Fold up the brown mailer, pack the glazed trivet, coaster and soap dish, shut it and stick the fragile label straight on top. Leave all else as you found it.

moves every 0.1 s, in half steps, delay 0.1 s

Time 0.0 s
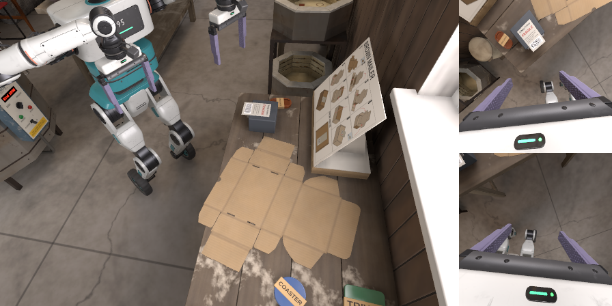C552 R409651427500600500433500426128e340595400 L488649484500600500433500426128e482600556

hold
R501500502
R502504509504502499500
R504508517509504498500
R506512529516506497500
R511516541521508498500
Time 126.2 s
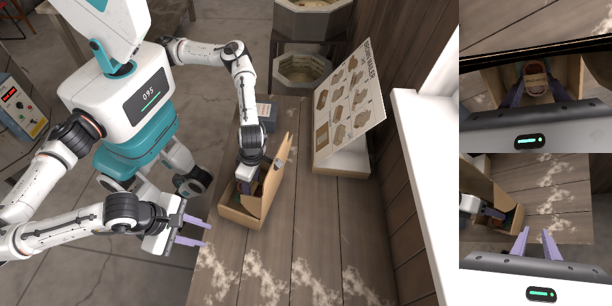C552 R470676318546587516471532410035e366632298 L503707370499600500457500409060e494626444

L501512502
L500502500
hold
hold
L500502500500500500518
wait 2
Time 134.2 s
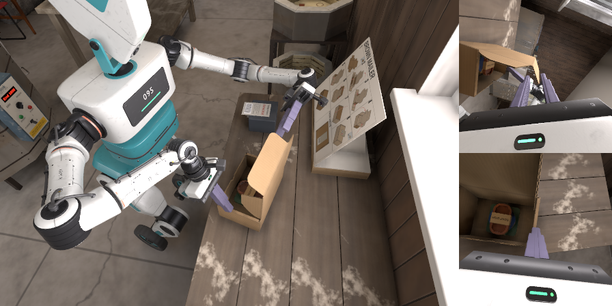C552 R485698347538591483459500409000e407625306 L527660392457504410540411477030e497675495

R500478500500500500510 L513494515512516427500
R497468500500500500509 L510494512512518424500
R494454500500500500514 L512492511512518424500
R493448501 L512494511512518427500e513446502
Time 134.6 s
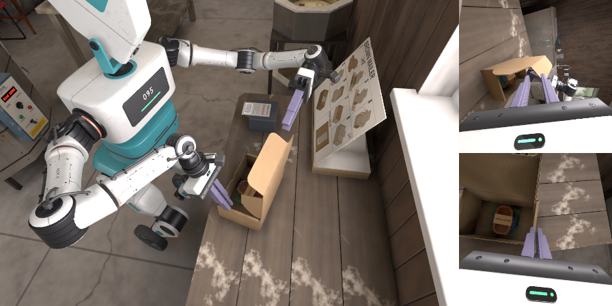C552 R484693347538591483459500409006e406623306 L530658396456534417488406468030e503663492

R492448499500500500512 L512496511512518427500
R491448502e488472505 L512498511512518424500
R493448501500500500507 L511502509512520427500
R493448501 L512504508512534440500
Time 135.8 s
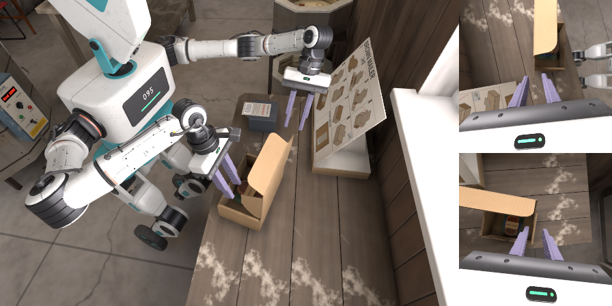C552 R491665346528595488460500408036e409612311 L538664401482593468406493533035e506636474

R510500499501500502500 L501504502504512492500
hold
hold
hold
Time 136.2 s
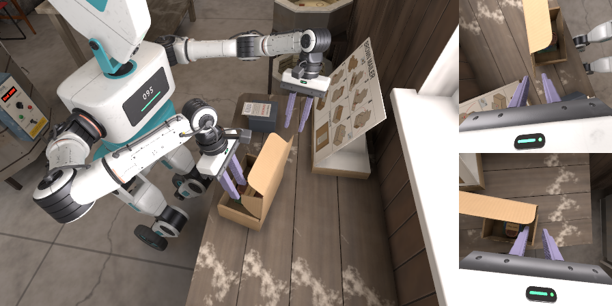C552 R494665345526596489460500408036e413611314 L538665401486595473410498543035e505635471

hold
R499500498
R500498497
hold
R500500500
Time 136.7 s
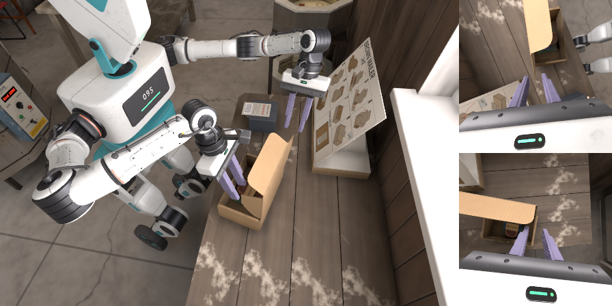C552 R494665345527596489460500408036e412611313 L538665401486595473410498543035e505635471

hold
hold
R509524498500502503500 L499526493503500503500
R517550496502504506500 L496552485502502506500
R523560493504506507500 L496564480504504507500
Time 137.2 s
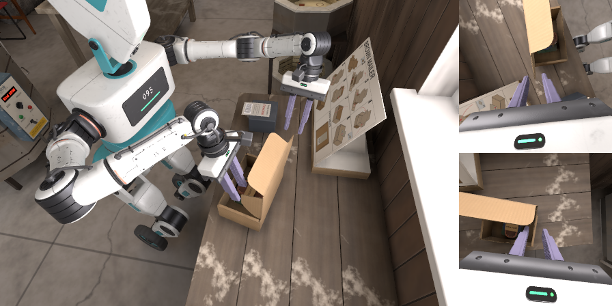C552 R495668345525596489459500409036e413612314 L538669400484595474410496543035e505635471

R520554496502506506464 L496556483502502506465
R512532498 L497532490
hold
R500500500 L500500500500500500500
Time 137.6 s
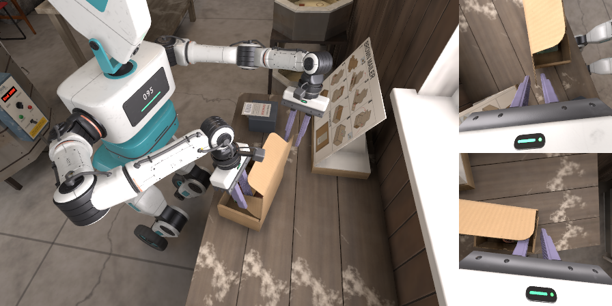C552 R498678344521597489456500410017e418617315 L537679397480595475410493544018e505641468

L500500500
hold
L497500503501496502500e502494506
R497502500497502497500 L485500507503472500500
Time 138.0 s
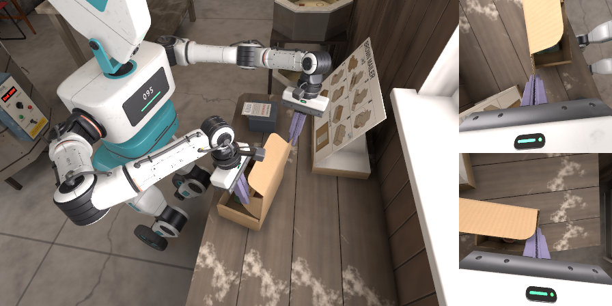C552 R498677344521597490457500410002e418617315 L537679397482595475410495544002e505641468

R496502501498502494500 L472498510502444499500
R496504501498502494500 L464498510502432499500
R496504501498504494500 L463498505502428499500
R496504501498504494500 L463500500502426499500
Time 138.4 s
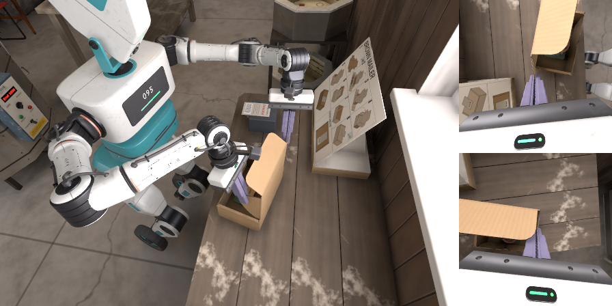C552 R498678344523597489456500410002e417616314 L532678398495595470401498511002e506646480

R496504501498502494500 L463500497500426500500e500502513
R496504501496502493500 L465502493500426500500e500496494
R496504501496504493500 L467502489498426501500e500496479
R497504500496504493500 L470502483498426501500e500492463
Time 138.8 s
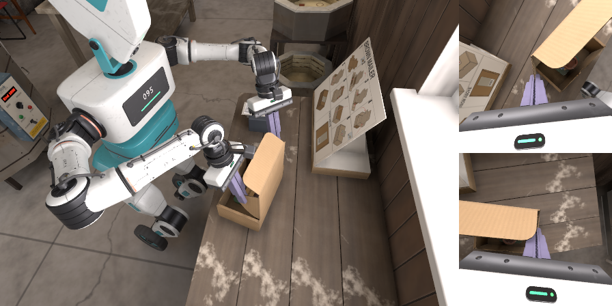C552 R497678345528595486454501411002e415617313 L524679397518594472413502451002e506647484

R497504500495502494500 L472502479497426503500e501470457
R497504500495502494500 L473502478496428501500e501450457
R496506501495502491500e492496496 L476504478494432500500e497450453
R491512502493502485500 L477508488492454494500e498466479
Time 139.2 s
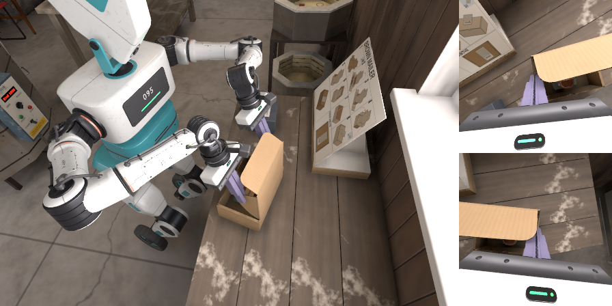C552 R496679345530594484452501412002e414617312 L519679393532593481446502416002e506642476

R487516506488502479500 L479514500490482488500e501488507
R484522506488500476500 L481520508490498482500
R484524506488500476500 L481520508490502482500
R484526506489500478500 L481522508493500485500
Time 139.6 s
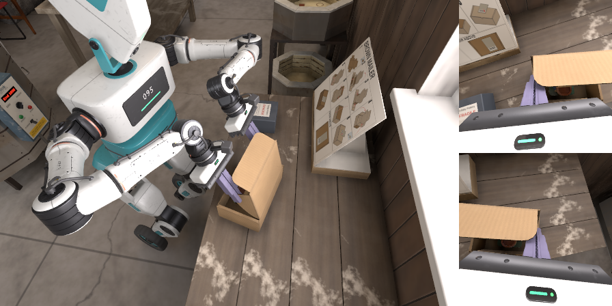C552 R493682347545586477452502412002e410617310 L514682393549585480465498406002e506638475

R482528507492500481500 L482524507494500487500
R482530507494500487500 L481526508495502491500
R482534507495500491500e503512497 L481530508498502494500
R482540507496500495500e507514499 L482536507497500497500
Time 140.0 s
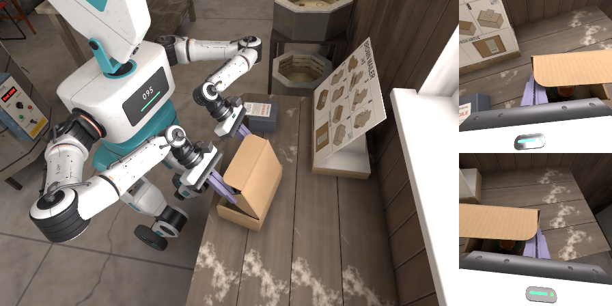C552 R490685348559575471453503412002e408620308 L511686394562574474464497407002e506642477

R482544507497500497500e510520499 L482538507499500498500
R487536503e506512500 L487532503
R493526501
L496516501505502509500
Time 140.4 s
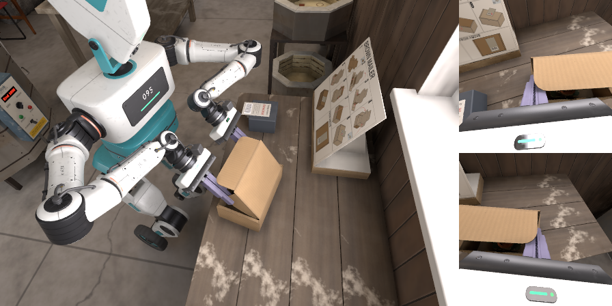C552 R488689349565569468453504412002e409622307 L509690395567569472464496407002e506645477

hold
hold
L502502499500500500500
hold
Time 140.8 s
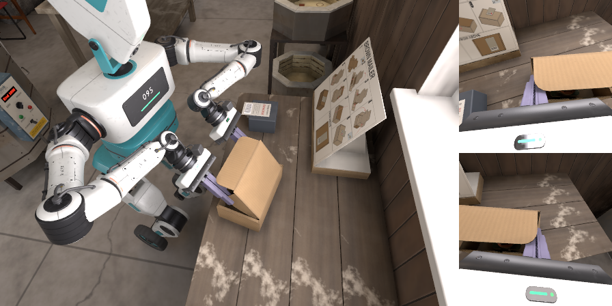C552 R488689349565569469453504412002e409622307 L509690395567569471464496407002e506645477

R497516500
hold
hold
L502500499501500502518
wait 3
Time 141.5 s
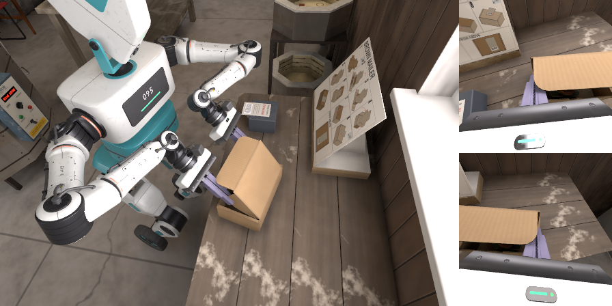C552 R488689349564570469453504412002e409622307 L509690395567569472464496407002e506645477

hold
hold
L494504502503500503500
L469510510504500507500
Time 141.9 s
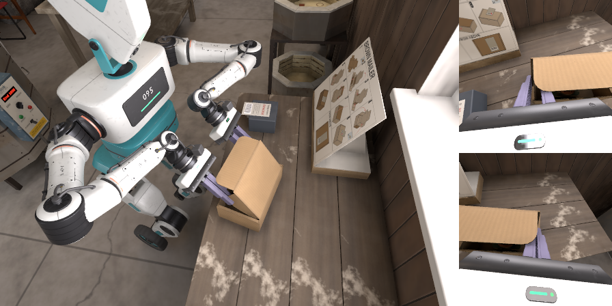C552 R488689349565570469453504412002e409622307 L509690395566569472464497407020e506645477

L454514523505498512500e500490494
L476504546511498522500e504466533
Re504502502 L508490562514498535496e503464578
L520472554502498548500
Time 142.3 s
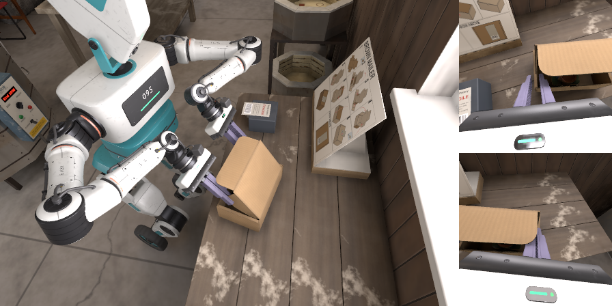C552 R488689349565570469453504412002e409622307 L503691401560576476465498406020e506642478

L517452533486496551490
L513438512473494552500
L507432499466492552487
L505432493462492551500
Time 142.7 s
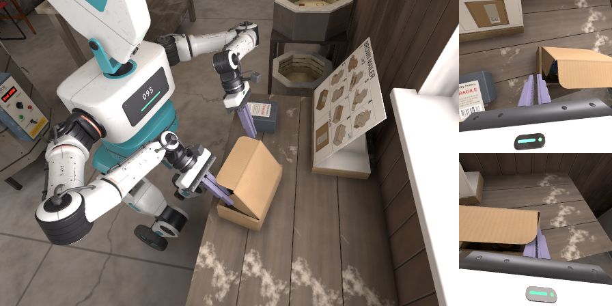C552 R488689349565570469453504412002e409622307 L506679409525591466473473407003e505640500

L503436485463494547495
L497446466470498539500
L491458442476502531500
L484478419484508516500
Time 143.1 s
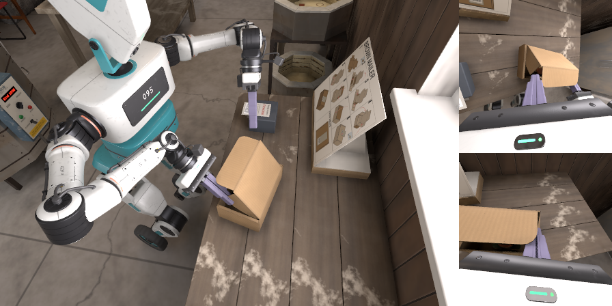C552 R488689349565570469453504412002e409622307 L506667405500584446488447416000e502643509

L480494405491512505500e519500426
L477500399493512501500e517494418
L477500402493512501500
L478506409494512500500
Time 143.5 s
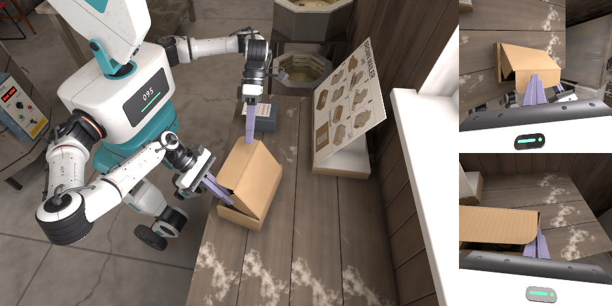C552 R488689349565570469453504412002e409623307 L501664383488579439486438423000e506643494

L482514423494510500500
L488530458
R497516500502502509518 L493534488497502500500
L497522500
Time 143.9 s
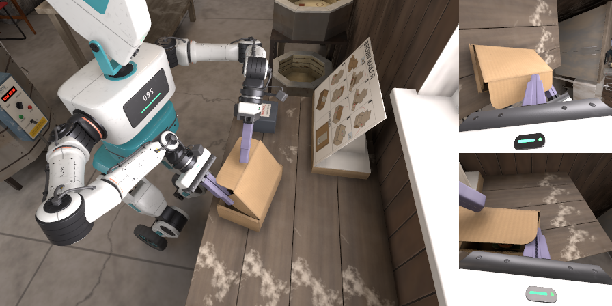C552 R488689349565570469453504412002e409623307 L497668370484577438482436425000e506645481

R497516500502500509500
hold
R494500502
R471502512
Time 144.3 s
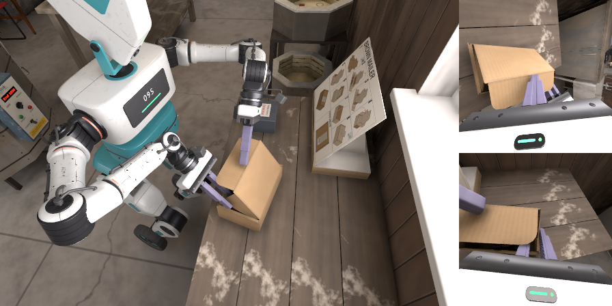C552 R487691350562572469453503412020e409623307 L497669370484576437481435426000e506647482

R451502510502498506500e482492491
R452498475509498524500e442480478
R467490442518496537519
R497482437531484531500
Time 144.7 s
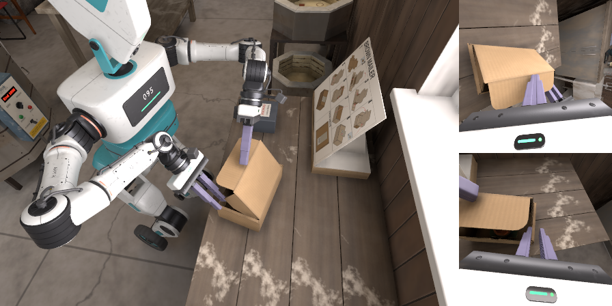C552 R479691349557577472453502412020e403621305 L497669370484576437481435426000e506646482

R529474444541470518540 L498506501
R551472452546462505533 L488514505
R563470457547460500535 L479520510
R564470461546462498500 L476522509
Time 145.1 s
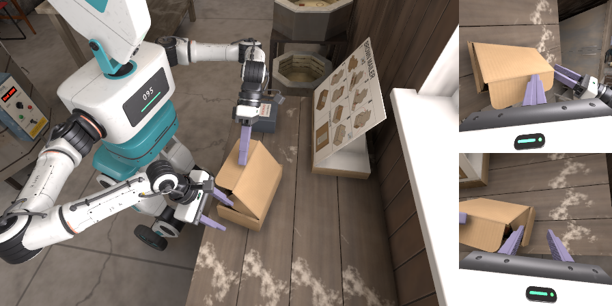C552 R485685335546588511473526407074e385625299 L495671371484576437481435426000e506647483

R561472467544462497526 L476522509
R554480480541464496500 L476520509
R549484493539468496500 L478520508
R547490513530470493503 L482518507
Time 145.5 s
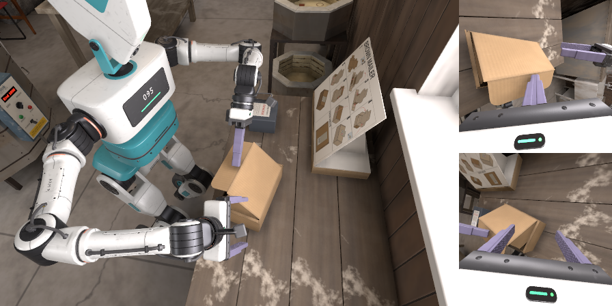C552 R498680329538577551498556417110e395632300 L491675373484576437481436426000e506649485

R550502547518476487500
R549514577510482484500e542520519 L497502500
R542520590506486482500e529520512
R536522592504486483505e527520514
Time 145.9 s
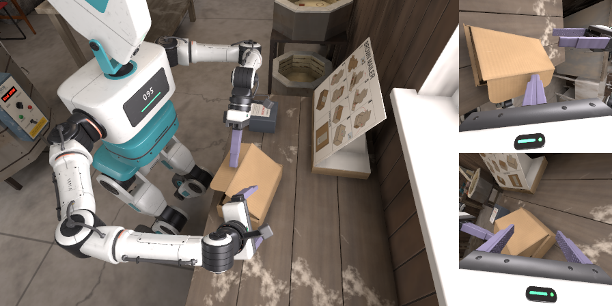C552 R508681341534566568518566427113e410638305 L489677374484576438481436426000e506651486

R532524594503486485500
R530526592504486486500
R525528586504488486500
R517532567504492489500
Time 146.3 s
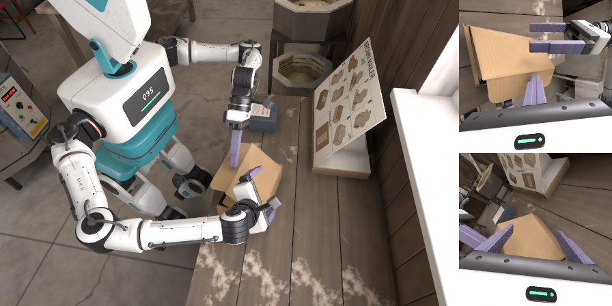C552 R515686362533560573533565432118e417644309 L489677374484576438481436426000e506650486

R503534537502496493500
R492532512e495512497 L493500501
R493518501500500500500 L474496503
L458496506
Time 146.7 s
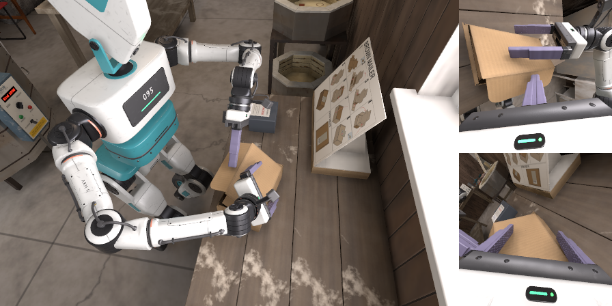C552 R515693369533558575538564434118e418649311 L488677374484577438481436426000e506650486

L452504509
R498502501 L461510507
L480508504
hold
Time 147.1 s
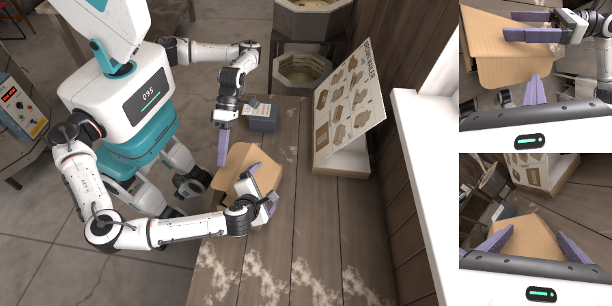C552 R515693369533557575538565434118e418649311 L479677375484576438481436426000e506651486

hold
R499504498 L503512497
R497504497 L508522494
R498504494500502500500 L509528492500502500500
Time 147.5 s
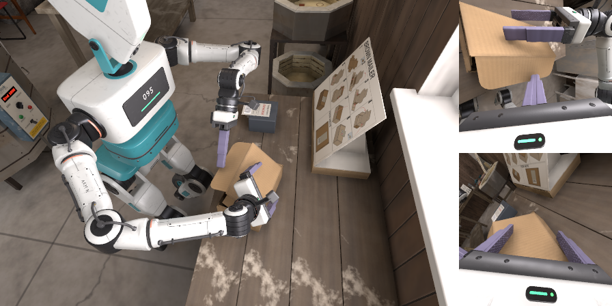C552 R515693369533557575537565434118e418649311 L479679375484577438481436426000e506651486

R499504496 L512526493
R499504498 L516530491
R500504500 L522534492
R500506500 L525534495
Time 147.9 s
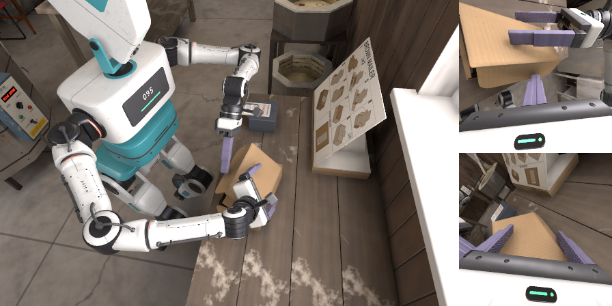C552 R515694368534557575537565434118e417649310 L482685373483576438481436426000e505655486

R500506500 L526530499
R501504502 L525524502
R500506500 L520518502
R500510500497498497500 L510518502
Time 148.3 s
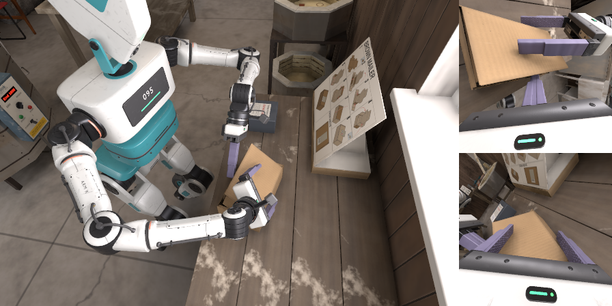C552 R515695368534557575537565434118e417650310 L486691373483576438481436426000e504658487

R497516500496496495500 L498518504
R493516501495492491500 L494520505
R490516501493490488500 L491520505
R489514499491490486500 L493518504
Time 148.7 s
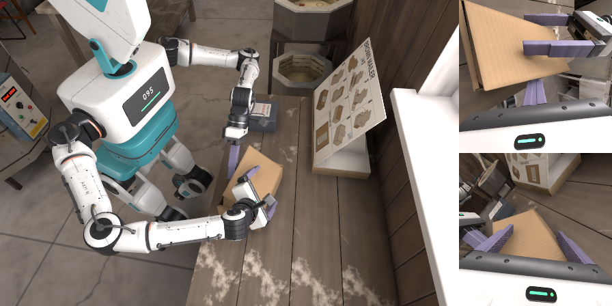C552 R514697368534557575542562434118e417651310 L486696374483577438481436426000e504660489

R490512498493490488500 L492510506
R490514498493490488500 L487494524e500492521
R492516499493488488500 L482478544e499482540
R492518499493488485500 L491466560
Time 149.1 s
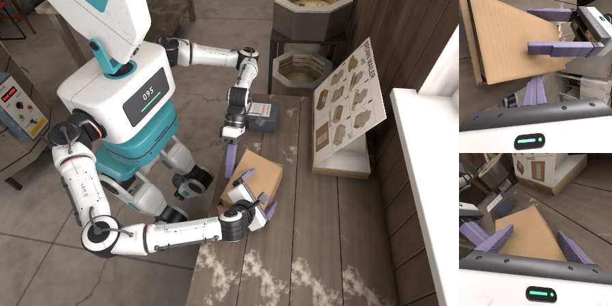C552 R512699368534557574552554434118e415653309 L483696378484577438481436426000e503661492

R490522498491488484500 L507460570
R489526496491486484500 L516458575
R492524496491488484500 L523460574501500502510
R497516497494492490500 L543466566501496502500
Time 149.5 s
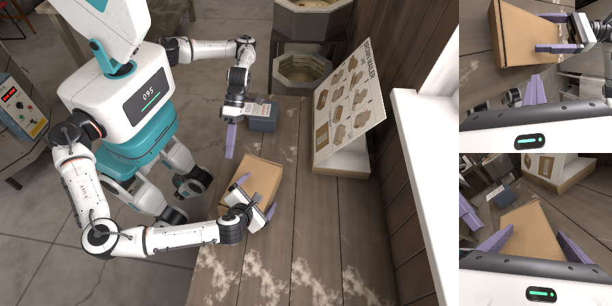C552 R510704368534557575564544437118e413656309 L485688393484576437481435426000e501656506

R499500498e502492499 L559474558500490500520
R503468497e502476496 L572482549500486500500
R506432495498502501492e499462493 L579488544501484502530
R508424491502510506500e498462491 L579490541501484502500
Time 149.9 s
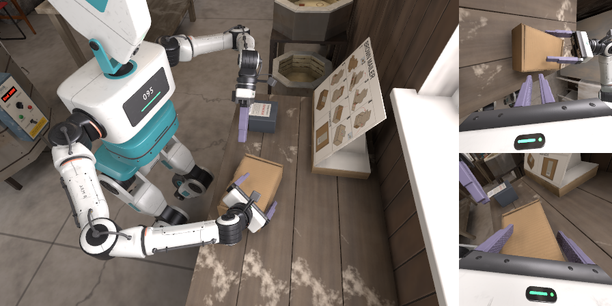C552 R510700367534557575567541438118e413655309 L498682406489576436487435425028e497653519

R507440486505520512474e494464490 L575490539500486500500
R506460482508532522500 L546494524502490499500
R506474479510540528460 L516498507502496499500
R505482478513544531475
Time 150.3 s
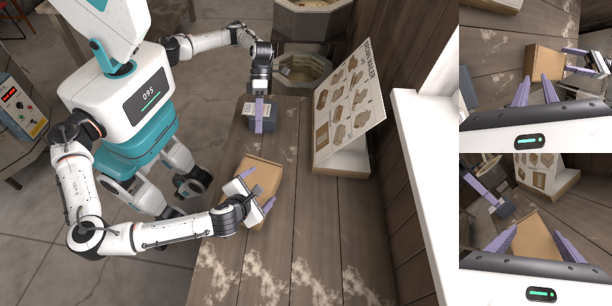C552 R512688364540559570548551429088e411647306 L511681412494577436494436424030e494651524

R505484475511546532477
R506484476511546532500
R506484476511546532481e489456496
R505484475511544532500e492454499
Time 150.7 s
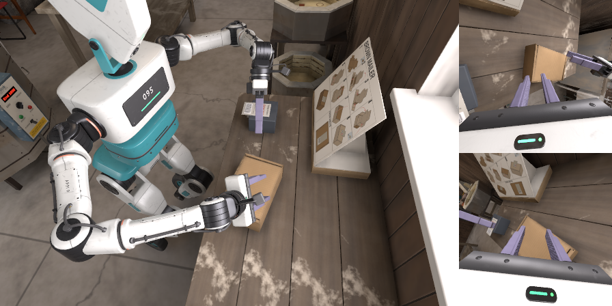C552 R513685359548564560508565424045e407640304 L511681412494577436494436424030e494651524

R505482475513544531482e497456503
R506484476514546532500
R506484476511546532481
R505484475511546532500
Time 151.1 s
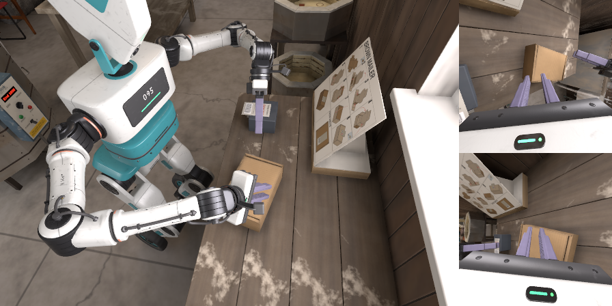C552 R514681353551571550468569435008e406630304 L511681412494577436494436424030e494651524

R505484478512542529500
R503492485507526520500
hold
R500500500500502500500
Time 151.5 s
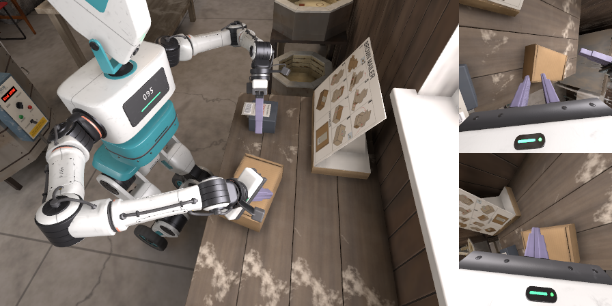C552 R515678349549576542442565450000e408623307 L511681412494577436494436424030e494651524

hold
hold
B499500500
B493500500
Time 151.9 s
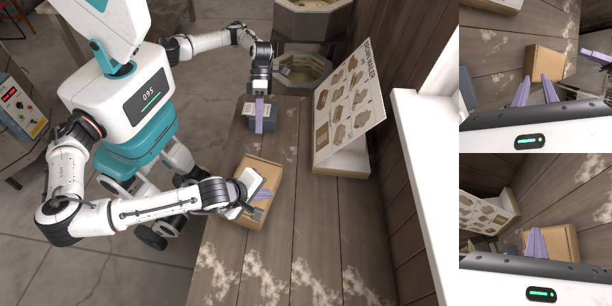C552 R515678349549576542442564451000e408623307 L511681412494577436494436424030e494651524

B481500500
B467500500
B455500500
B446500500
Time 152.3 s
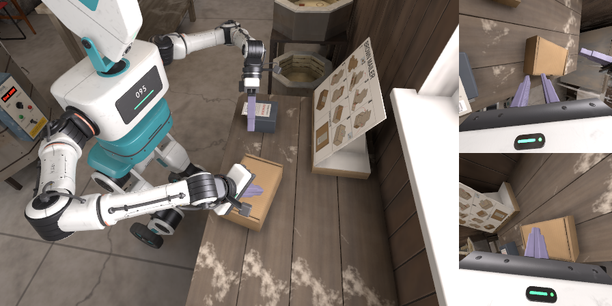C552 R506678354549576542442564451000e401623310 L502681416494577436494436423030e487651527

B441500500
B439500501
B440500501
B445500500
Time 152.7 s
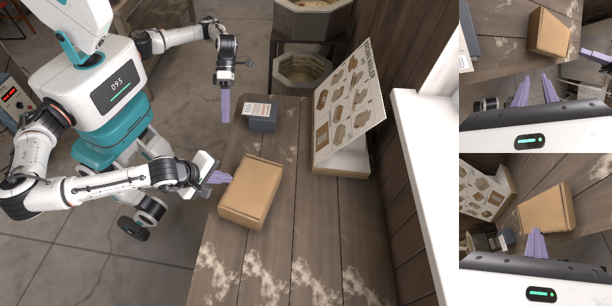C552 R483678366549576542442565451000e379623321 L479681428494577436494436424030e465651538

B454500500
B464500500
B477500500
B490500500
